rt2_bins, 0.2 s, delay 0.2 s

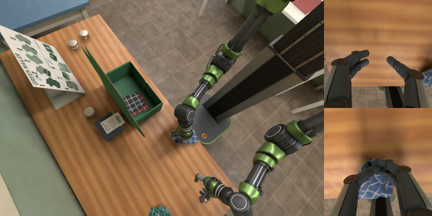R 540 -33 49, 22 0 -97, 0 -100 0, 0, tips 0 -4 143, 12 5 146, -12 4 144. L 609 226 113, 18 0 -98, -9 -100 -1, 39, tips 0 29 146, 12 -28 146, -12 -28 147. Base. Camera 765 -52 934, -28 -19 -94, -79 60 12

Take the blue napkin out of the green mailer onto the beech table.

0 131 128 127 128 128 128 255 128 128 128 128 128 128 128 128 128 128 128 128 128 128 128 175 128 128 128 128 128 128 128 128 128 128 128 128
